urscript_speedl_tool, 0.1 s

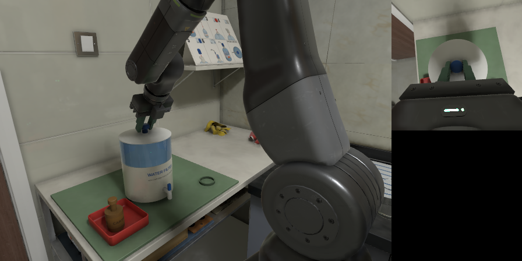R -162 204 701, -38 82 43, 74 0 67, 29. Camera 439, 0 30 95, 100 1 0

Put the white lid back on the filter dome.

speedl(in_tool([0.000, 0.000, 0.000, 0.00, 0.00, 0.00]), a=5)
rq_move(126)
